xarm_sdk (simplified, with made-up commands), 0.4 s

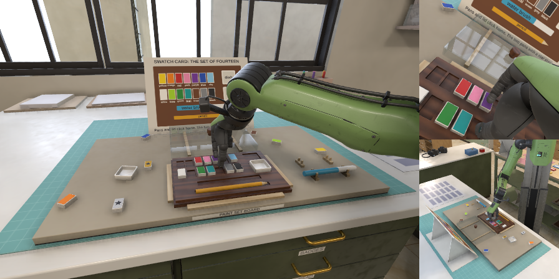R 459 -318 61, 1 10 -99, 75 -66 -7, 21, tips 15 21 124, 15 71 125, 6 43 74, -10 40 66. Camera 203 64 337, 54 -72 -44, -80 -60 1
arm.set_servo_cartesian([459.1, -317.7, 60.9, -176.2, -4.7, 48.1])
arm.set_gripper_position(182)
arm.move_thumb(14.5, 21.2, 124.4)
arm.move_index(14.7, 70.6, 124.7)
arm.move_middle(6.1, 42.8, 73.7)
arm.move_ring(-9.9, 40.0, 65.6)

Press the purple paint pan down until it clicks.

arm.set_servo_cartesian([458.3, -317.1, 67.6, -176.0, -4.4, 47.8])
arm.set_gripper_position(194)
arm.move_thumb(14.4, 21.3, 124.4)
arm.move_index(14.9, 72.1, 125.3)
arm.move_middle(6.1, 43.1, 74.1)
arm.move_ring(-9.9, 40.1, 65.4)
